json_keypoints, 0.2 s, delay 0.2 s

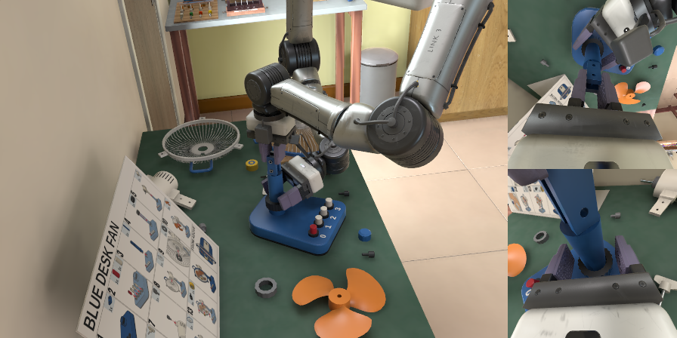R 323 -27 84, 96 -13 -26, -14 -99 -1, 68. L 323 -27 192, -1 -1 -100, -46 89 0, 21. Base. Camera 898 770 812, -45 -70 -55, -80 59 -9
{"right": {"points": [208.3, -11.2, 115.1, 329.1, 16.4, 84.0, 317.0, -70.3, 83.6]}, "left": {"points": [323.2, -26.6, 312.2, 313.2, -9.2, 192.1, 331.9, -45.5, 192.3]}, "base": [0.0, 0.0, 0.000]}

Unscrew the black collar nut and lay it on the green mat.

{"right": {"points": [227.9, 42.4, 116.5, 335.9, -5.3, 84.7, 308.3, -44.1, 84.7]}, "left": {"points": [323.6, -25.9, 309.1, 318.9, -17.0, 189.1, 328.3, -35.2, 189.1]}, "base": [0.0, 0.1, 0.000]}
